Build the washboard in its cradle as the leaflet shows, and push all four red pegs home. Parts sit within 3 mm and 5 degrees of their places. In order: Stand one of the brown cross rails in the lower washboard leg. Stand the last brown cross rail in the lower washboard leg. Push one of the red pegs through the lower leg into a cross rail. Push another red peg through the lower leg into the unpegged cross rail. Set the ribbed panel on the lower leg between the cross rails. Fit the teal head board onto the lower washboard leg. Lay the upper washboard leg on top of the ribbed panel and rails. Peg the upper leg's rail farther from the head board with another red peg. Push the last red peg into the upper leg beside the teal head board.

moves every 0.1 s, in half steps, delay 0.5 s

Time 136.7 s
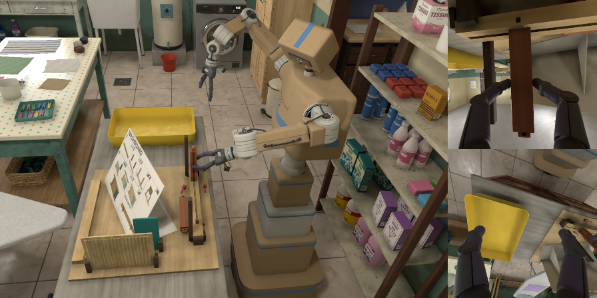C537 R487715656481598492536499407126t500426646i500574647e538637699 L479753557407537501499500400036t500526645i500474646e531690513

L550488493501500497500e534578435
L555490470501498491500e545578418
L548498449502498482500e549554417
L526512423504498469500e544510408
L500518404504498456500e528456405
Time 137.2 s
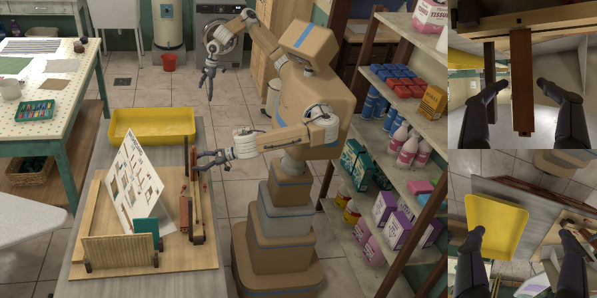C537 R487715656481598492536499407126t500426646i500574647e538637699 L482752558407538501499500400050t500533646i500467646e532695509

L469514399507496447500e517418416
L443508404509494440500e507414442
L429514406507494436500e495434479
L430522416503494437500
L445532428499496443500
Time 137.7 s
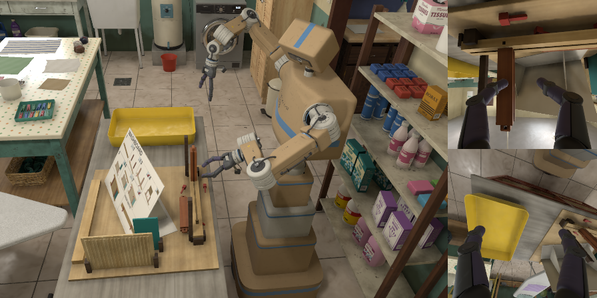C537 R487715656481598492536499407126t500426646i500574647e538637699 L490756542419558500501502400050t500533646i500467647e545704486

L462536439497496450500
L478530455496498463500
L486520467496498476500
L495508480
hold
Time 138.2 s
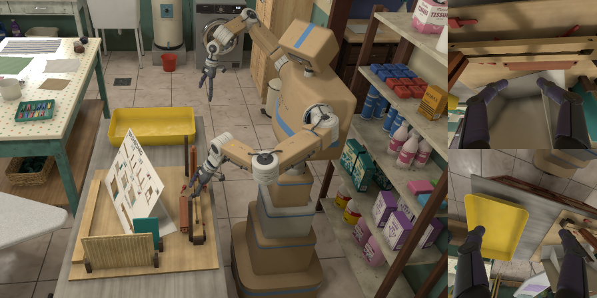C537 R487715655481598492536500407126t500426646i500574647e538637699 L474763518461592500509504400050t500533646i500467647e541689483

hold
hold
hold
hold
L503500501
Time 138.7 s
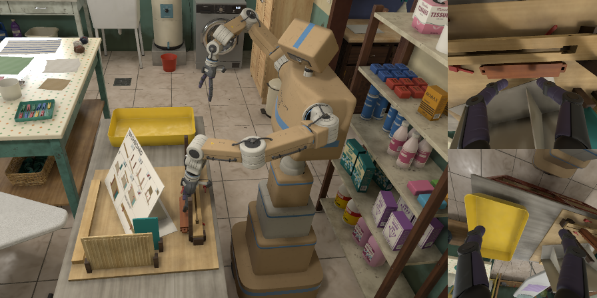C537 R487715656481598492536500407126t500426646i500574647e538637699 L471768511479598498511501401050t500533646i500467647e535687496

hold
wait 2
Lt500505501i500495501
Lt500524501i500476501
Lt500547494i500452494
Lt500556483i500445485
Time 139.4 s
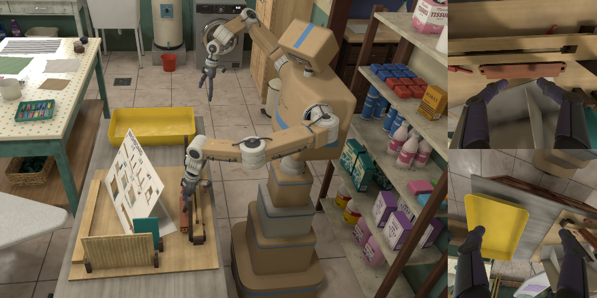C537 R487715656481598492536500407126t500426646i500574647e538637699 L471769511479598498511500401050t500533646i500467647e534687496

Lt500541481i500454480
Lt500522486
hold
Lt500505495
Lt500501498
L504502501t500500499i500501500
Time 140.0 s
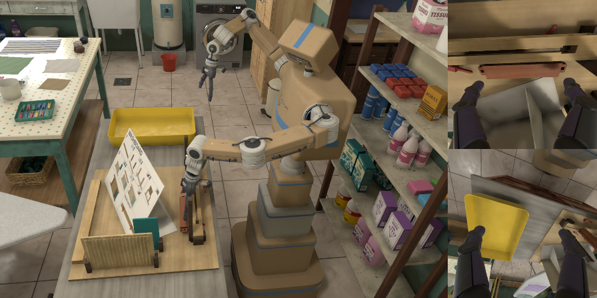C537 R487715656481598492536500407126t500426646i500574647e538637699 L471769511479598498511500401126t500593634i500409637e534687496

L502518499t500497502i500505504
L500536500t500499500i500501500
L498542501i500499499
L498540501498500501500t500501499
L500534500
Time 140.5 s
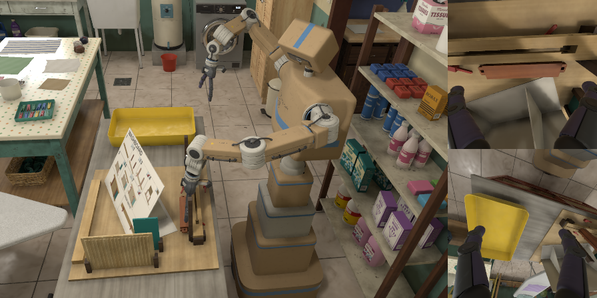C537 R487715656481598492536500407126t500426646i500574647e538637699 L471769511479598498511500401126t500601627i500398629e534687496

L502526499
L504514499
hold
hold
Lt500494506i500507504
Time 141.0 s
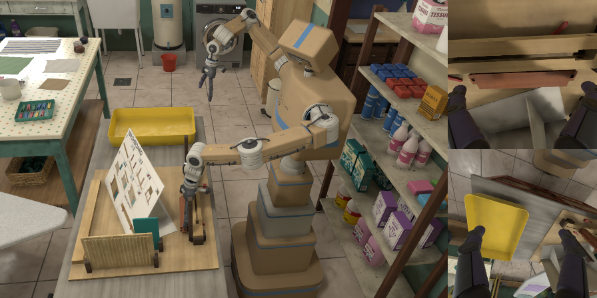C537 R487715656481598492536500407126t500426646i500574647e538637699 L469780511480598497511500401126t500600627i500400630e533693503

Lt500488510i500513508
Lt500488510i500513509
Lt500497502i500504503
Lt500488506i500521510
Lt500476510i500541513
Lt500469512i500552513
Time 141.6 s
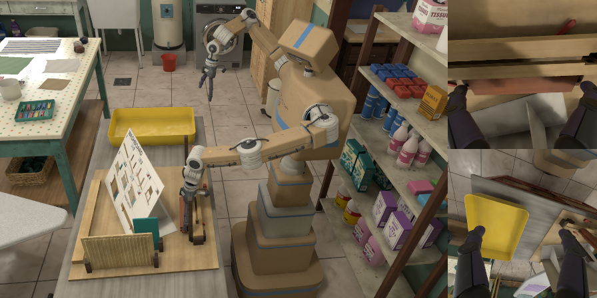C537 R487715656481598492536500407126t500426646i500574647e538637699 L469782511479598497511499401126t500595632i500406634e533694504

Lt500469512
Lt500465513i500553512
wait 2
L506476498
L506452500
L510426511502500506500e504460458
L521414524503502509500
L549430525t500467512i500551512
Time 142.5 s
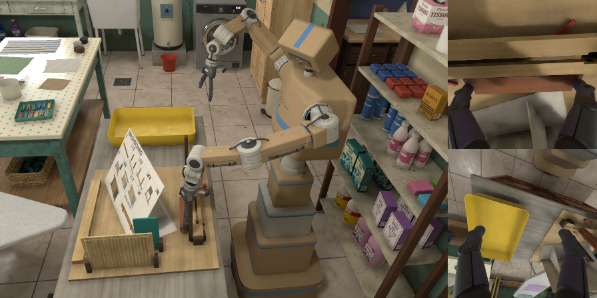C537 R487715656481598492536499407126t500426646i500574647e538637699 L469781511479598497511499401126t500591636i500411637e533694504

L569456522e518478454
L561496510500500494500e509484478
L538526499500498487500t500468512i500549513e498494505
L518536496e491506516
L508528497
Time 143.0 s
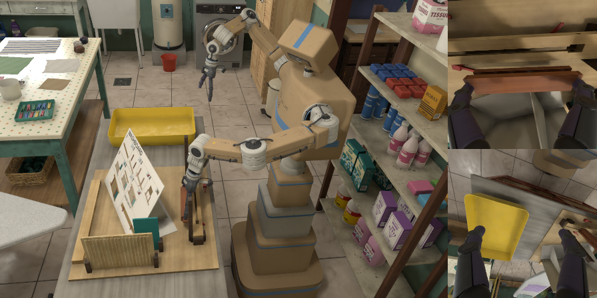C537 R487715656481598492536499407126t500426646i500574647e538637699 L473765515474597498510501401126t500591636i500411637e536686491

L506514500
hold
hold
L504502499
Lt500477510i500536512
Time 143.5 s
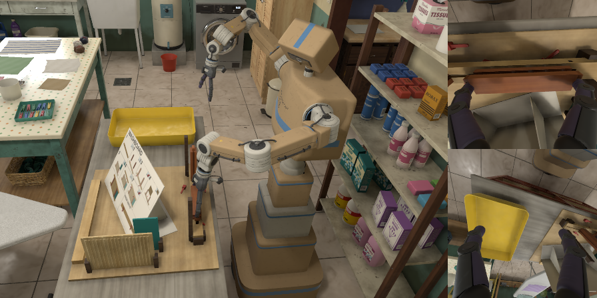C537 R487715656481598492536500407126t500426646i500574647e538637699 L482770516480598498511500401126t500591636i500411637e538685488

Lt500492504i500512506
Lt500501499i500499499
L504502499t500503498i500497498
Lt500504496i500495497
Lt500510491i500488493
Lt500507493i500488492
Lt500504496i500495496
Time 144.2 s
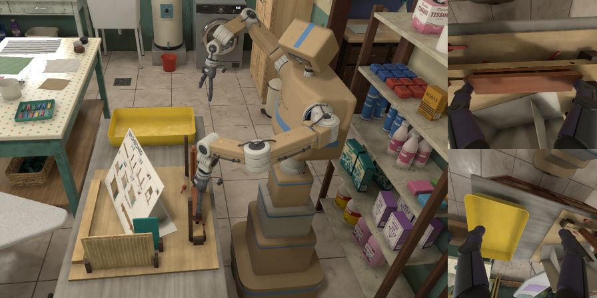C537 R487715656481598492536500407126t500426646i500574647e538637699 L482770516480598498511500401126t500592634i500409636e538685489

L503494501t500499500i500501500
L502478499
L502460499
L502456499
L504462501i500499499e497468503
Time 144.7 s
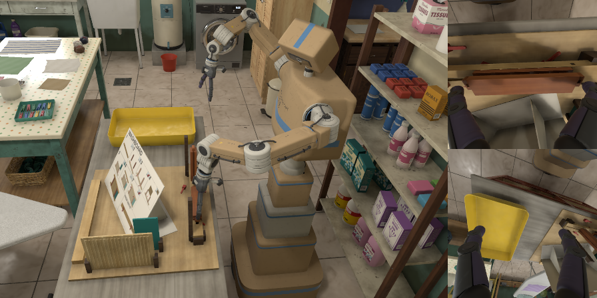C537 R487715656481598492536500407126t500426646i500574647e538637699 L482770516480598498511500401126t500601627i500397628e538685488

L503476501e493474509
hold
L504498499
hold
hold
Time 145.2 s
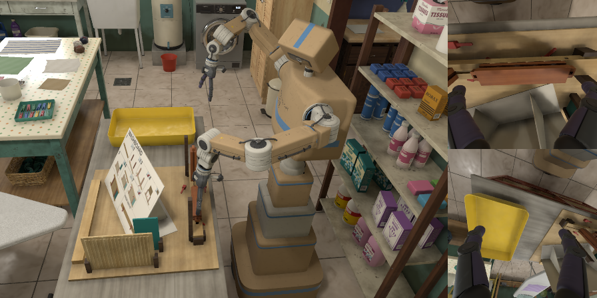C537 R487715656481598492536500407126t500426646i500574647e538637699 L482763516479598498511500401126t500600627i500400630e538680488

Li500499499
Lt500497504i500503502
Lt500489510i500511508
Lt500480516i500520514
Lt500479515i500522514
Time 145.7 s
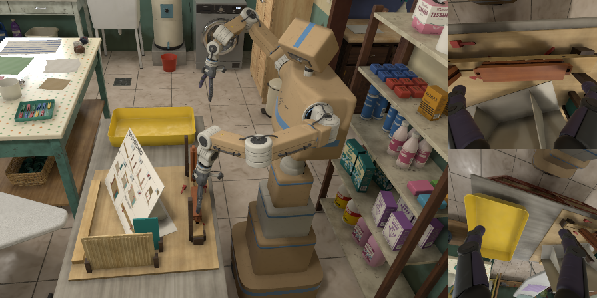C537 R487715656481598492536500407126t500426646i500574647e538637699 L482762516480598498511500401126t500600627i500400630e538679488

Lt500485509
Li500509504
hold
hold
L503492497505488502500t500495500i500506500
L504486494512474504500t500488500i500513500
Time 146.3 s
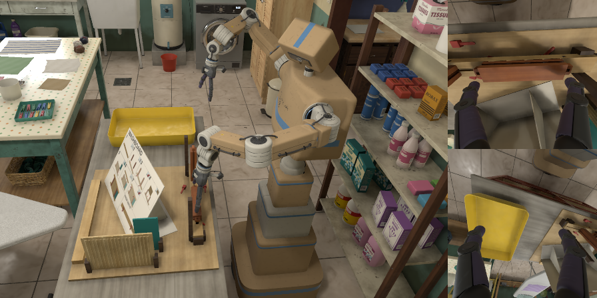C537 R487715656481598492536500407126t500426646i500574647e538637699 L482762516480598498511500401126t500577645i500422645e538679488

L506482492519462506500t500488500i500512500
L506480494525456506500t500490500i500511500
L507478491529450505500t500493500i500512500
L509478488532448501500t500495500i500512500
L512482487535448496500t500495500i500512500
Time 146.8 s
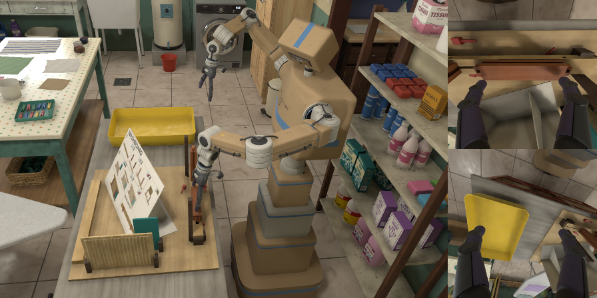C537 R487715656481598492536499407126t500426646i500574647e538637699 L482760516478598500520504402119t500568646i500433647e539679485

L514488486535450490500t500494500i500512500
L512496487532452482500t500493500i500512500
L509500488531452474500t500492500i500511500
L504502492527452469500t500491500i500505500e483488517
L497502499523452469500t500491500i500504500e476478528
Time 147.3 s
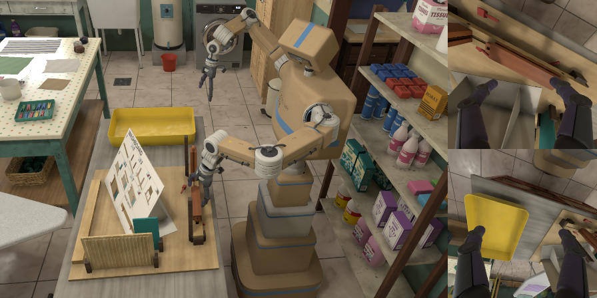C537 R487715656481598492536499407126t500426646i500574647e538637699 L483756513473595514560528425088t500555646i500451647e547682475

L496500499518450468500t500492500
L494500500517452469500t500501500e468486543
L496502501513458470500t500492499i500514497
L496498499508464474500t500495500i500501500e465486552
L498498501505472479500
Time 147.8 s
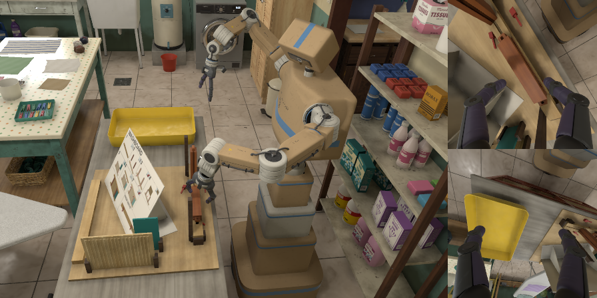C537 R487715655481598492536500407126t500426646i500574647e538637699 L485756511484594530592525469062t500543646i500464647e546681475

L498498501504480488500e480492533
L503500501502490493500
hold
hold
hold
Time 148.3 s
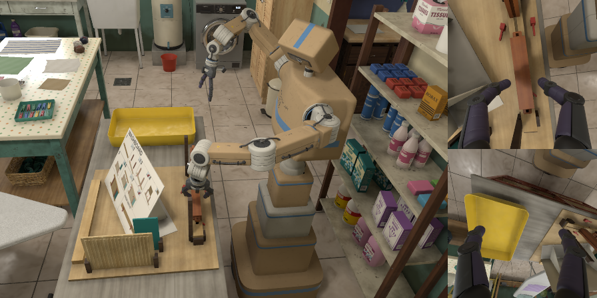C537 R487715656481598492536500407126t500426646i500574647e538637699 L483757511496593536600502506049t500535646i500469646e539678486

L506518506
L508540510
L506548511
L505544509
L505536509501498502500
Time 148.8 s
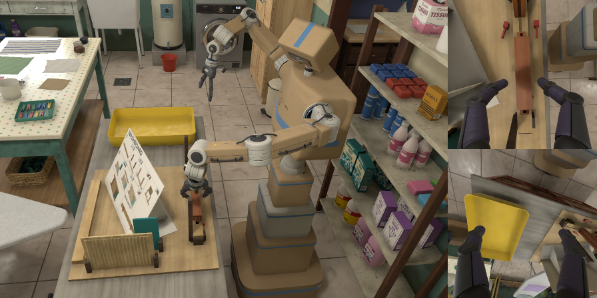C537 R487715656481598492536500407126t500426646i500574647e538637699 L482757511497593537599499510052t500535646i500466647e538677488

L505528507
L505514502
hold
hold
Lt500494500i500506500
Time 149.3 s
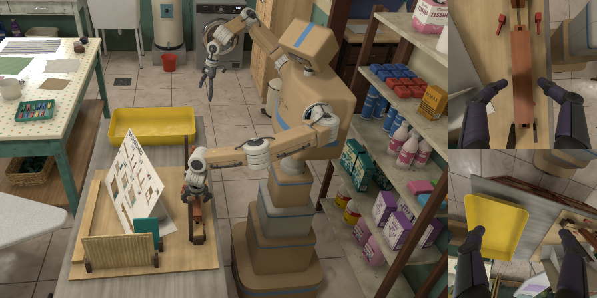C537 R487715656481598492536500407126t500426646i500574647e538637699 L482768514497593537599499510052t500535646i500466647e537684490

Lt500488500i500512500
Lt500488500i500512500
Lt500497500i500502500
Lt500491497i500513496
Lt500479492i500530487
Lt500469484i500544475
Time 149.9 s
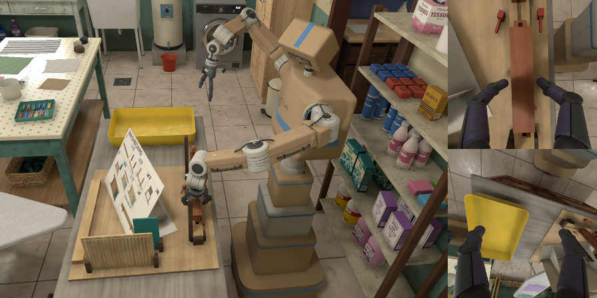C537 R487715656481598492536500407126t500426646i500574647e538637699 L482771514497593537599499511041t500529646i500471647e537686490

Lt500469484i500544474
Lt500469484i500545474
Lt500470485
Li500545474
hold
hold
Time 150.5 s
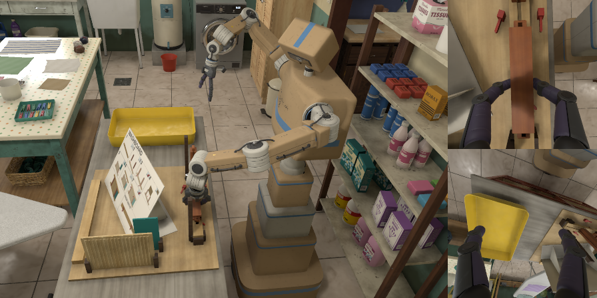C537 R487715656481598492536500407126t500426646i500574647e538637699 L482771514497593537599499511027t500521645i500478646e537686490

hold
hold
L505496502
hold
L507496502
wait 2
L506474500
L506452500500502500500
L508442499495510510500
L511444500489520523500e527468444
L512452498482530534500e536470439
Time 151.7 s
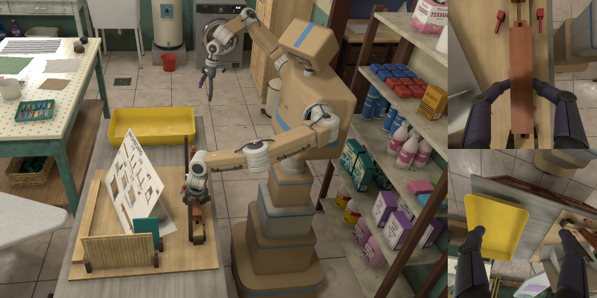C537 R487715656481598492536500407126t500426646i500574647e538637699 L483771514496593537599499511027t500521645i500478646e537686490

L512462498477538542500e542478445
L509468497474542545500e538484453
L509468495473542543500
L509468495470540542500
L506466494467540544500
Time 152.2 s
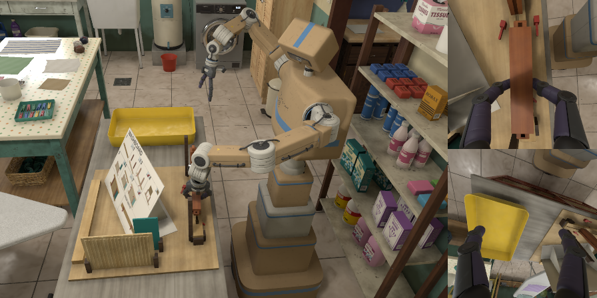C537 R487715656481598492536499407126t500426646i500574647e538637699 L483759514490594532599511501027t500521645i500478646e544678478

L505466490464538542500
L504466486464538542500
L502468482461536541500
L503474480461534539500
L504480475459532540500
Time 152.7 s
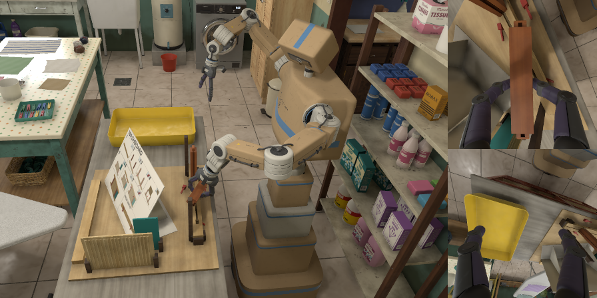C537 R487715655481598492536500407126t500426646i500574647e538637699 L484751512461591516581542459027t500521645i500478646e554675467

L506488470457530541500e549522470
L509496465454526539500
L509502465458524536500
L510508463459520534500
L511510458460516531500
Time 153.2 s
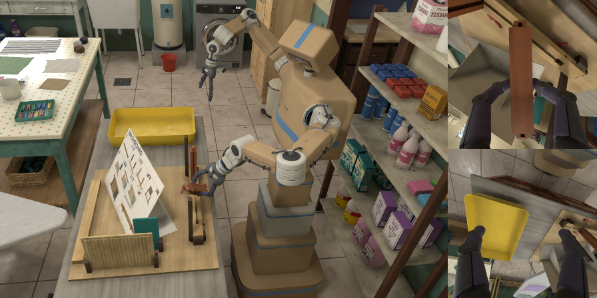C537 R487715655481598492536500407126t500426646i500574647e538637699 L484743507433575504543543421027t500521645i500478646e563676460

L510508463469510526500
L507506472476508521500
L503504484486506514500
L501500496494502506500
hold
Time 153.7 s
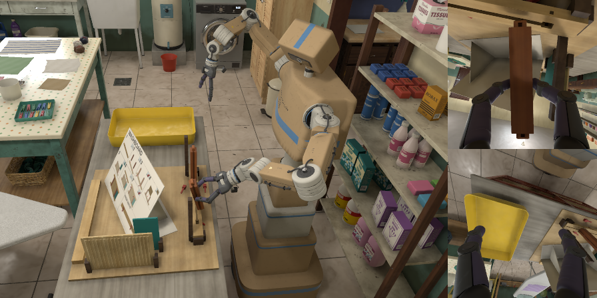C537 R487715655481598492536500407126t500426646i500574647e538637699 L485744498414550496514516402027t500521645i500478646e578686454

hold
L503496503
L503496503
L503500503499500503500
L502508506
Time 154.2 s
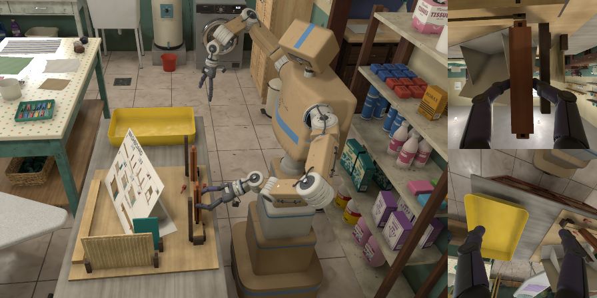C537 R487715655481598492536500407126t500426646i500574647e538637699 L486745492408540493508502400027t500521645i500478646e580690454

L500514506
L502514506501500502500
L503512503
L503514503t500471486i500545473
L503514501
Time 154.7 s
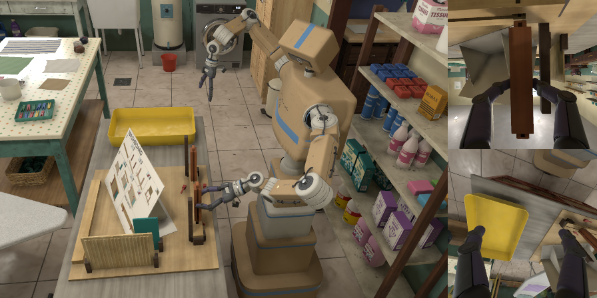C537 R487715655481598492536500407126t500426646i500574647e538637699 L486746492408539493508501400027t500521645i500478646e579692455

L503514501
L503512503
hold
L503500501
hold
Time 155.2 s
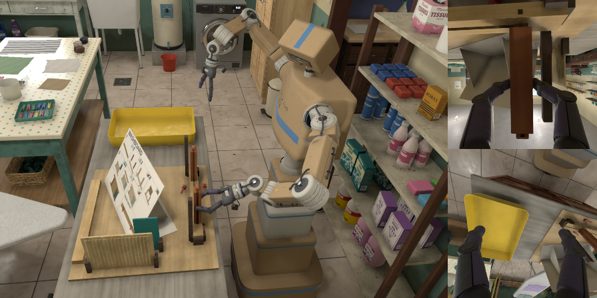C537 R487715655481598492536500407126t500426646i500574647e538637699 L486751493408538493508502400027t500521645i500478646e577695456

hold
Lt500475489i500540478
Lt500489497i500519494
Lt500501500i500499500
Lt500503500i500497500
Lt500504500i500496500
Lt500509500i500491500
Lt500509500
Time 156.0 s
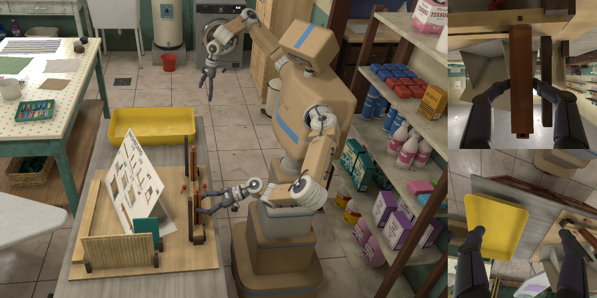C537 R487715655481598492536500407126t500426646i500574647e538637699 L486753493408538493508502400028t500522645i500477646e577696456

hold
L505496502i500498500
L522492503t500500501e503492497
L544488504499500498500t500497501i500503500
L556496514500500487500t500495500i500508499
L554512528501500472500t500498500i500502500
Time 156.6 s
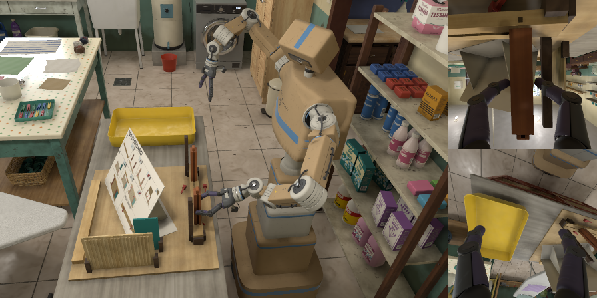C537 R487715655481598492536500407126t500426646i500574647e538637699 L486753493408538493508502400048t500533645i500468646e577696456

L538520535503500467500
L521524537503498465500
L513526536503498465500
L511524530503500467500e430450525
L507526538504498463500e392444549
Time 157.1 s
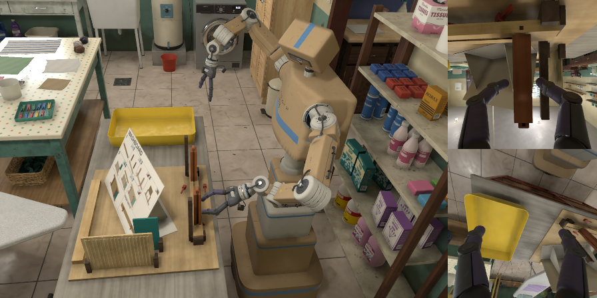C537 R487715655481598492536500407126t500426646i500574647e538637699 L495753495411544493508501400042t500530646i500471646e580693454

L499526547502496457500e370444582
L493524553501492453500
L488524570502490444500
L483522595503490437500
L482516606503492435500
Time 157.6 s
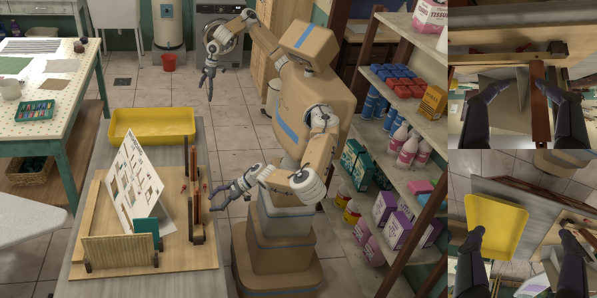C537 R487715655481598493536500407126t500426646i500574647e538637699 L499760505427568496508503400044t500531646i500470646e566683459

L488512604504496439500e428498640
L495506582504500452500e451496619
L498502562504500465500
L500500536503500478500
L503500514
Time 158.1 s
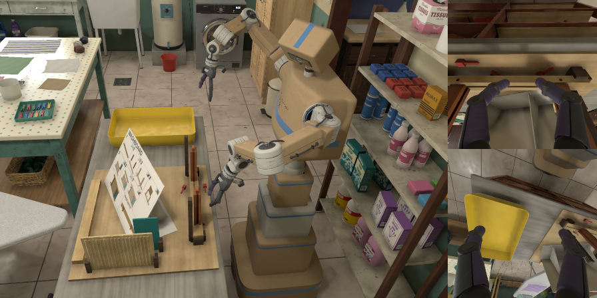C537 R487715655481598493536500407126t500426646i500574647e538637699 L497769524466594496515502401044t500531646i500470646e538676488

hold
L503498497
hold
hold
hold
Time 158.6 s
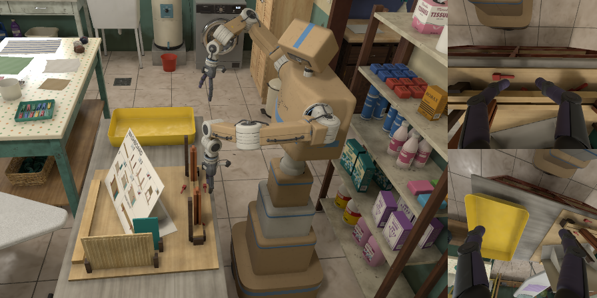C537 R487715656481598492536500407126t500426646i500574647e538637699 L495771542500600499516499401044t500531646i500470646e530677508

L501498497
L501498496
hold
hold
L504498499
L504502499
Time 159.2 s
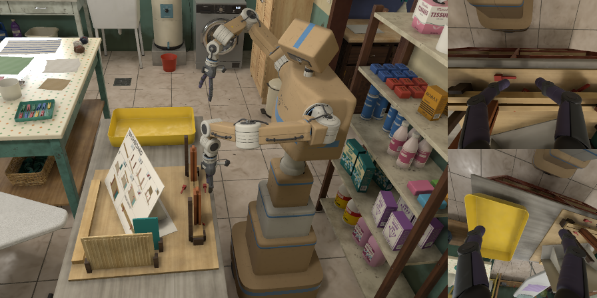C537 R487715656481598492536499407126t500426646i500574647e538637699 L495771541500600499516499401044t500531646i500470646e530677508

L504522499
L506544500502500499500
L506548500
L504538499
L496526501
L488514502
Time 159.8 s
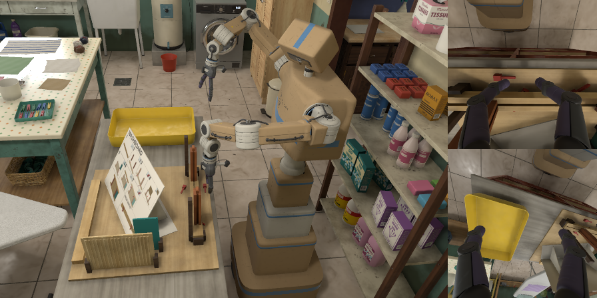C537 R487715656481598492536499407126t500426646i500574647e538637699 L495773541500600499516499401044t500531646i500470646e530678509

L482506504
L479500507
L479498507
L481492507
L491474503
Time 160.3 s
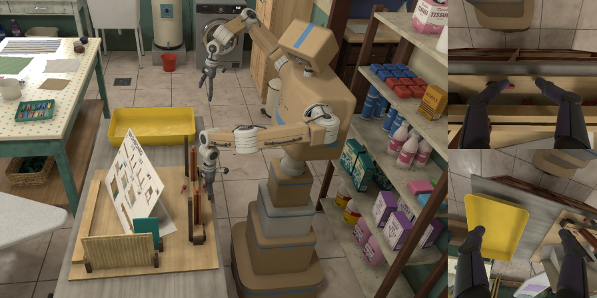C537 R487715656481598492536500407126t500426646i500574647e538637699 L494783542501600500516500401044t500531646i500470646e530685512

L501454497
L508450497
L509458495
L508474497
L504488499500500500500
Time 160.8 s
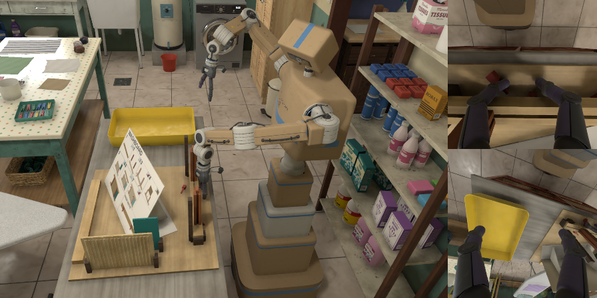C537 R487715656481598492536499407126t500426646i500574647e538637699 L489781544501600500516500401044t500531646i500470646e529685518

L504496499
hold
L506496500501498502500t500495500i500505500
L514484514500490513500
L520472533499480522500t500495500
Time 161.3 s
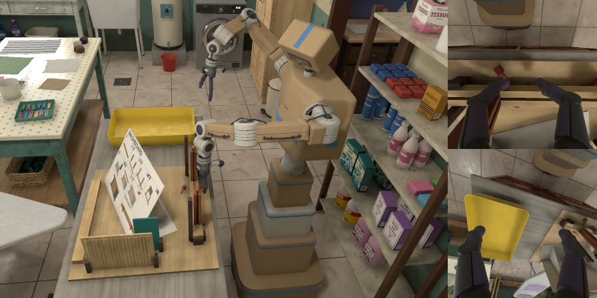C537 R487715656481598492536499407126t500426646i500574647e538637699 L489773543500600500516500401044t500531646i500470646e529679515

L522474550496470525500t500496500i500504500e496486514
L519486561493464522500t500493498i500510497
L510498552491468518500t500498500i500503500
L503504533492478513500t500492498i500511497
L501502515494488508500t500502501i500497502
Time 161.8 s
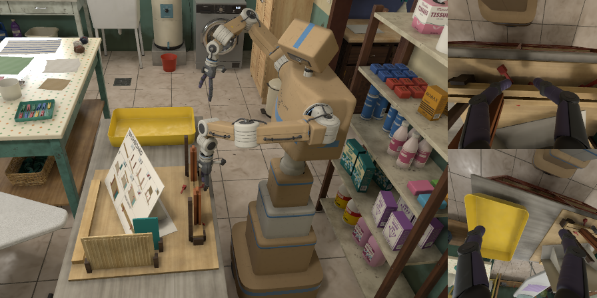C537 R487715656481598492536499407126t500426646i500574647e538637699 L491770547492600499523501403035t500526646i500474646e530678511

hold
hold
hold
L499520498
L497540497500502500500
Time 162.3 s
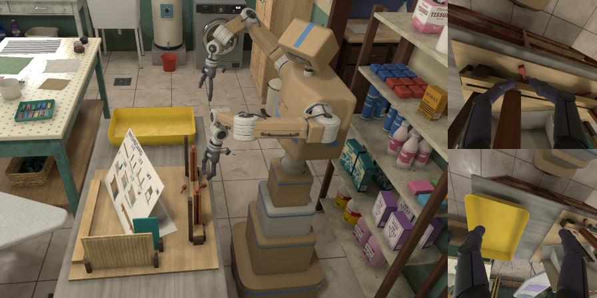C537 R487715656481598492536499407126t500426646i500574647e538637699 L492769558479597489546500411019t500519645i500483645e529678523

L498548494
L498544494
L498536494
L499526496501502502500
L501514497
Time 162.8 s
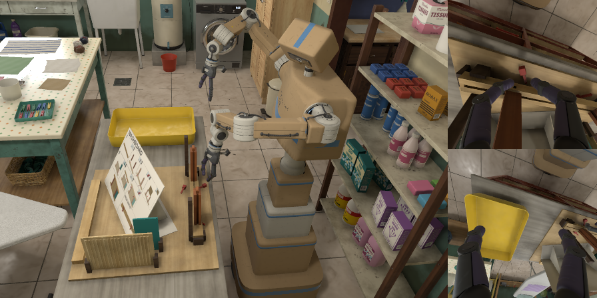C537 R487715656481598492536499407126t500426646i500574647e538637699 L492774558479597488545499411029t500523646i500478647e529682524

hold
hold
Lt500495500i500505500
hold
Lt500495500i500505500
